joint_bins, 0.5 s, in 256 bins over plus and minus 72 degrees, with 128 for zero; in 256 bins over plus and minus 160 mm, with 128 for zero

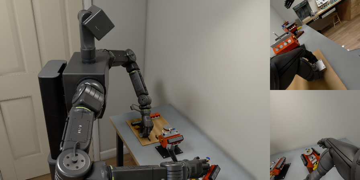R joints -37 79 25 108 133 -36 -1, 449 -327 274, 1 81 -58, 100 -1 1, 81, tips 12 -21 97, 17 101 98, 3 101 98, -11 101 96, -23 96 79. L joints 68 61 -122 110 100 -17 -39, 320 182 22, -19 -6 -98, -36 93 1, 30, tips 13 -19 104, 20 -62 105, 5 -62 105, -8 -34 54, -18 -33 49. Torso joints 816. Base. Camera 206 -1035 940, 4 89 -45, 100 -4 2

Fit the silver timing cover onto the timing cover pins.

128 128 127 128 128 128 128 255 128 128 128 128 128 128 128 128 128 128 128 128 128 128 128 139 133 124 138 122 124 138 46 128 128 128 128 129 128 128 130 127 128 128 126 128 128 126 129 128 128 128
